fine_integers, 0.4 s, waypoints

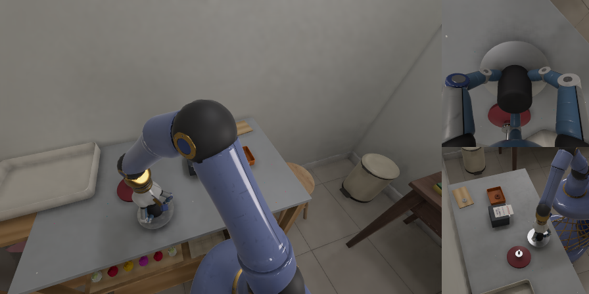R 408 259 43, 1 1 -100, -8 100 1, 49, tips 0 -33 139, 27 15 139, -29 17 139. Base. Camera 18 127 698, 67 -21 -71, -30 -95 0
40847,25889,4279,-1305,31323,86,4868,0,-3273,13880,2709,1520,13889,-2866,1680,13883,0,0,0

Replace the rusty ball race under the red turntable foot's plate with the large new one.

40960,25917,9095,-1301,31320,63,3421,0,-1400,13021,322,298,12592,-249,160,12480,3,9,1
